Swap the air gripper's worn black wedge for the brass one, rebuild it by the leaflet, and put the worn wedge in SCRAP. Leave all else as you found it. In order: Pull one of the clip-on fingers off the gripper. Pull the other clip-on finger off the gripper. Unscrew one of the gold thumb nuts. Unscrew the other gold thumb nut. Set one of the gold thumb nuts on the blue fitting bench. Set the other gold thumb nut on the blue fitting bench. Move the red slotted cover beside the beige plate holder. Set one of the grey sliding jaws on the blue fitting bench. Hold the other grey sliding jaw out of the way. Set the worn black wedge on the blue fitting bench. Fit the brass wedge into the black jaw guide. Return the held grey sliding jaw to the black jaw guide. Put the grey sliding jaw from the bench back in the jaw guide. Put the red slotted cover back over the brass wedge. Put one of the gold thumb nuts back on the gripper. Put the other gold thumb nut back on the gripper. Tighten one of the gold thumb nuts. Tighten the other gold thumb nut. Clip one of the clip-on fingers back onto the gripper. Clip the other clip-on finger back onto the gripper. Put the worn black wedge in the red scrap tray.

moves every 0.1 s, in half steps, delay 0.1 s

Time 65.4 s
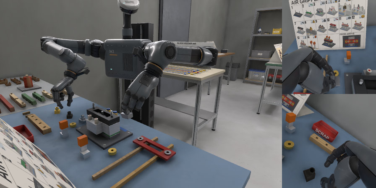C518 R406580457506599489430497428013t517526623i525566625m506544574r487540566e357512541 L489558391464590524533488594000t517464623i524445625m506455563r486457556e578523467

R473502525500534498500
R473502525498534498500
R473502523498534498500
R473502523500534496500
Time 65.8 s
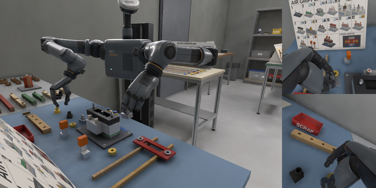C518 R400580462505599486414498449013t517526623i525566625m506544575r487540566e356513543 L489558391464590524533488594000t517464623i524445625m506455563r486457556e578523467

R475502523500534496500
R475500525498536498500
R475500525498536498500
R475500523498534496500
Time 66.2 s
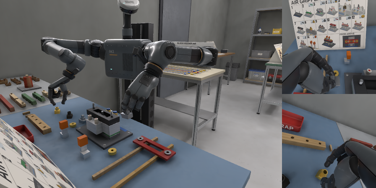C518 R394581467504599484404499473013t517526623i525566625m506544575r487540566e356513544 L489558391464590524533488594000t517464623i524445625m506455563r486457556e578523467

R477500519500528498500
R483502517500522498500
R490502510500514498500
R496500504500504500500
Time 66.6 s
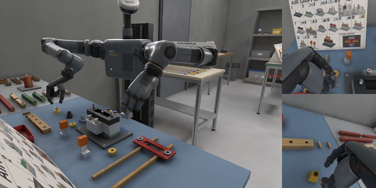C518 R390581471503598482401501490013t517526623i525566625m506544575r487540566e355514546 L489558391464590524533488594000t517464623i524445625m506455563r486457556e578523467

hold
hold
R507500484
R515504471
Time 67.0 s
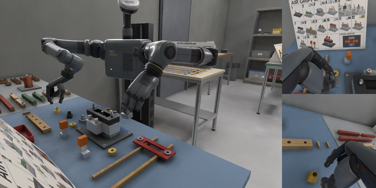C518 R391581470503598482401501490013t517526623i525566625m506544575r487540566e356514544 L489558391464590524533488594000t517464623i524445625m506455563r486457556e578523467

R511514478500500502500
R506524488
R502528498
R500526500
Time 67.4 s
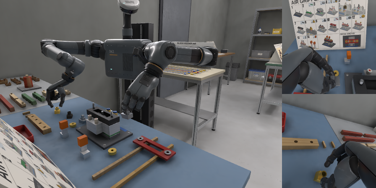C518 R392585466502598483401500490013t517526623i525566625m506544575r487540566e357517540 L489558391464590524533488594000t517464623i524445625m506455563r486457556e578523467

R500516500
hold
hold
hold
hold
